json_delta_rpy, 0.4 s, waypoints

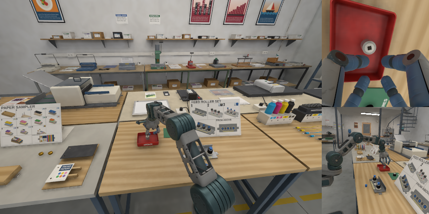R 752 11 80, 31 1 -95, 69 -69 22, 37, tips 0 -28 157, 28 0 157, 0 28 157, -28 0 157. Base. Camera 27 139 701, 84 -24 -49, -27 -96 0

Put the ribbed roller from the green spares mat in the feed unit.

{"arm": {"position": {"x": 0.1, "y": -159.1, "z": -5.1}, "rotation": {"roll": 0.1, "pitch": -2.0, "yaw": -0.9}, "thumb": {"thumb_x": 0.0, "thumb_y": 0.5, "thumb_z": -0.1}, "index": {"index_x": 1.0, "index_y": 0.0, "index_z": 0.0}, "middle": {"middle_x": 0.0, "middle_y": -0.6, "middle_z": -0.1}, "ring": {"ring_x": 0.3, "ring_y": 0.0, "ring_z": -0.1}}}
